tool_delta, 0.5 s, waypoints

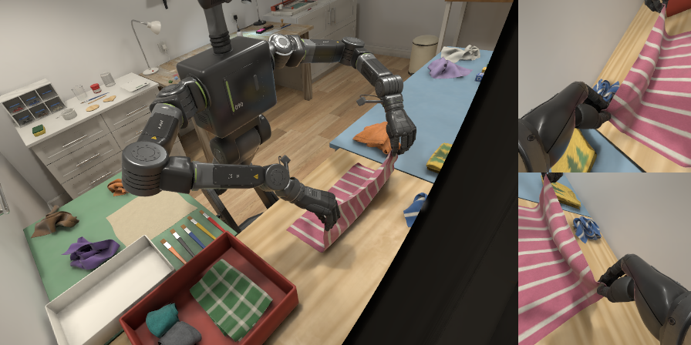R 79 680 565, 14 99 -2, 98 -14 -15, 0, tips 15 40 125, 22 52 126, 5 52 126, -13 47 122, -28 49 110. L 357 680 828, 2 99 -15, -9 15 99, 0, tips 15 -44 124, 23 -54 126, 4 -51 126, -12 -47 121, -28 -49 110. Base. Camera 1619, -11 64 76, 99 17 0

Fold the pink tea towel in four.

R523470501484500500500t502524490i498486494m500493496r500500500l500500500 L524533500515500500500t502480491i497515494m501507497r500500500l500500500 B500500501
